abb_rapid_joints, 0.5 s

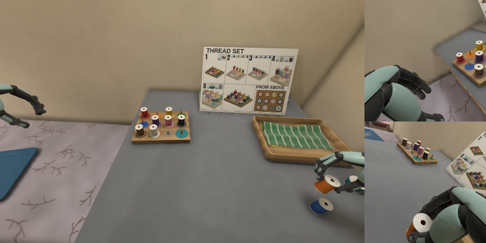R joints 109 128 -106 123 153 -61 -12, 369 -362 114, -22 32 -92, 84 54 -2, 23, tips 13 21 104, 18 56 105, 3 57 105. L joints 67 122 -43 115 135 -57 43, 477 366 232, 0 -33 -94, -100 -3 1, 36, tips 13 -15 104, 18 -64 105, 3 -64 105. Torso joints 143. Base. Head 0 28. Camera 222 0 455, 73 0 -69, 0 -100 0
T_ROB_R: MoveAbsJ [109.1,128.4,-105.7,123.1,153.1,-60.8,-11.9], vmax, fine, tool0;
T_ROB_R: g_MoveTo 23.0;
T_ROB_R: Set_thumb [12.6,20.6,104.4];
T_ROB_R: Set_index [17.5,55.7,105.3];
T_ROB_R: Set_middle [2.8,56.6,104.9];
T_ROB_L: MoveAbsJ [66.5,121.8,-42.8,115.4,134.6,-57.0,43.3], vmax, fine, tool0;
T_ROB_L: g_MoveTo 36.2;
T_ROB_L: Set_thumb [12.8,-14.8,104.5];
T_ROB_L: Set_index [18.2,-63.6,105.2];
T_ROB_L: Set_middle [3.2,-63.7,105.3];
Set_torso [142.7];
Set_base [0.0,0.0,0.0];
Set_head [0.0,28.0];

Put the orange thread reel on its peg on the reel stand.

T_ROB_R: MoveAbsJ [104.9,113.3,-96.6,128.2,128.1,-42.0,19.7], vmax, fine, tool0;
T_ROB_R: g_MoveTo 8.0;
T_ROB_R: Set_thumb [13.6,34.0,100.9];
T_ROB_R: Set_index [17.0,45.5,102.5];
T_ROB_R: Set_middle [3.2,51.5,103.2];
T_ROB_L: MoveAbsJ [66.6,121.8,-42.9,115.4,134.7,-56.9,43.2], vmax, fine, tool0;
T_ROB_L: g_MoveTo 36.8;
T_ROB_L: Set_thumb [13.0,-15.5,104.5];
T_ROB_L: Set_middle [3.3,-64.4,105.4];
